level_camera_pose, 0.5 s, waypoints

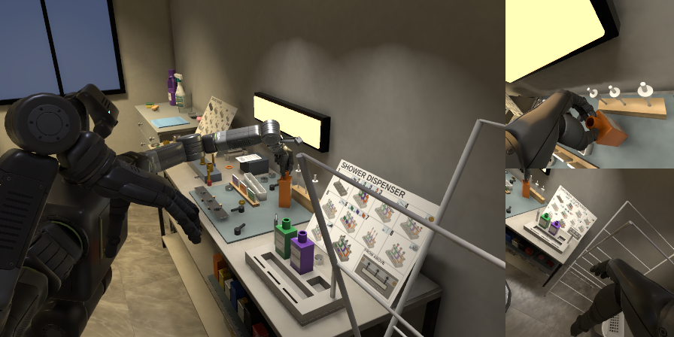R -158 305 483, 0 100 0, 90 0 43, 96, tips 15 -12 123, 21 106 124, 4 106 125, -13 107 122, -28 104 102. L 117 582 1396, 0 100 1, -46 0 -89, 17, tips 15 -32 123, 24 -65 125, 6 -64 124, -10 -40 63, -21 -39 57. Base. Camera 736, -1 37 93, 100 2 0
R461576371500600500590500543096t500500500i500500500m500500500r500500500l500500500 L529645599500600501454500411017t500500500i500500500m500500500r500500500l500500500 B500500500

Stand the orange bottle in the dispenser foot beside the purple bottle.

L529639599500600500453500412002t502481493i498512496m499509497r500500495l500499496
